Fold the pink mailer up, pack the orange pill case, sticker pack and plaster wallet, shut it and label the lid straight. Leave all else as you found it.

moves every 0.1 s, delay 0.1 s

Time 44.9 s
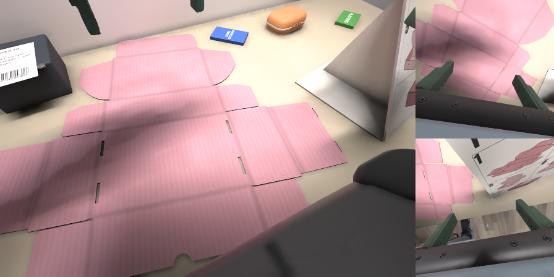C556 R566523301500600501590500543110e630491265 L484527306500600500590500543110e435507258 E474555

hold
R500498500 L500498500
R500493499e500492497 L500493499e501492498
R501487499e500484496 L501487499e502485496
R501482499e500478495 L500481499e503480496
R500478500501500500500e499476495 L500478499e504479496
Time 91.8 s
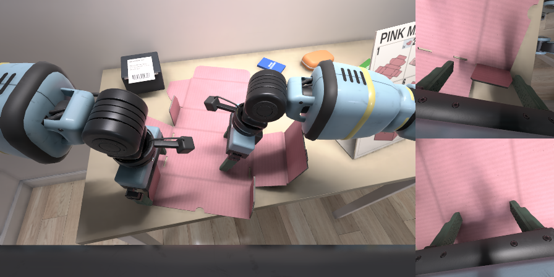C556 R513615314474596505515499599089e600556286 L472608292501600509485509402110e395543284 E500556

R499517499e498504500 L499500508
L500495509501500500500
L500491509502500500500
L501489510503500499500
L501489512504499499500
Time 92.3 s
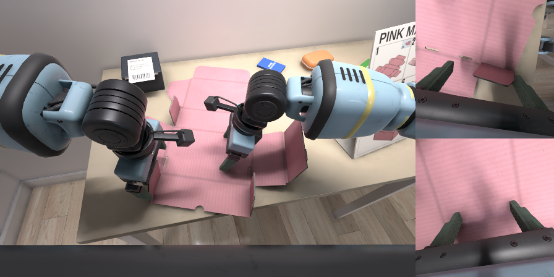C556 R513616314474596505515499599089e600555287 L472605295501599510485510402110e395541284 E500556

L501488515505499499500e500489500
L502487518505500499500
R500517498499499500500 L503488521
L504489525
L504492528501500500500
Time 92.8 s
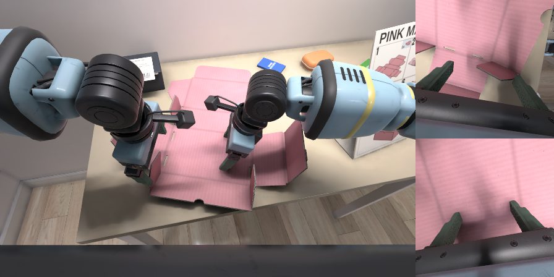C556 R513615314474596505516499599089e600555287 L473598302502599514485515402110e395537285 E500556

L504496530499500500500
L503501529497499501500
L503506526495499501500
L503508522495500501500
L502509519496500500500
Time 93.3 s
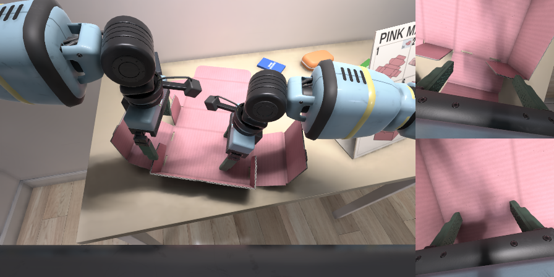C556 R513615314474596505516499599089e600555287 L475596314501600506486506401110e400536287 E500556

L501507512498500500500
hold
hold
L500504502
L500504501502500500500
L498501493505500499500
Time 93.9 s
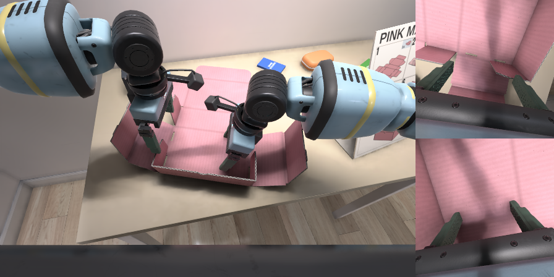C556 R513615314474596505516499599089e600555287 L475597317500600502485502401110e403537289 E500556

L496498483509500499500e484492492
L495501476509500499500
L495505471508500499500
L496509468506500499500
L501512467502500499500
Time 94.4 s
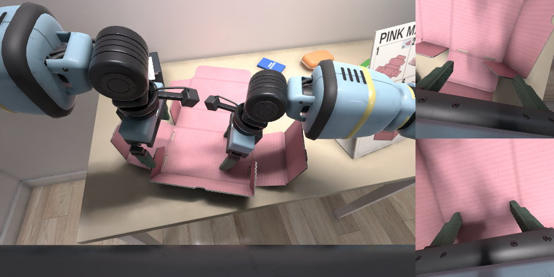C556 R513615314474596505516499599089e600555287 L474596307502599514485514402110e397535286 E500556

L515511472494500495500
L529510478488501490500
L533515484487501490500e512517507
L531521489490501492500e516518508
L524529493495500496500e517520507
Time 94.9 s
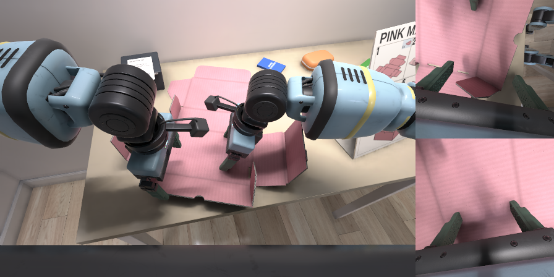C556 R513615314474596505516499599089e601555287 L483602292513599502485504401110e399542287 E500556

L517534497498500498500e515520505
L510522503e509512503
L503506507
L501492510500500500500
L501484512
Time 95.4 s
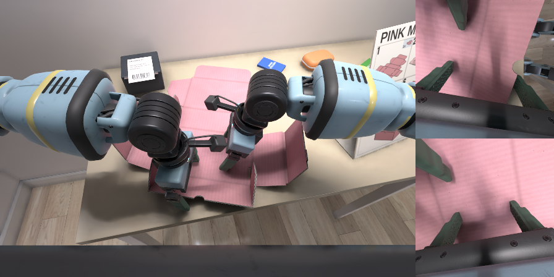C556 R513615314474596505516499599089e601555287 L492613291517598497485500401110e406549289 E500556

L502482514
L502483516
L502484519
L503488520
L503496520498500500500
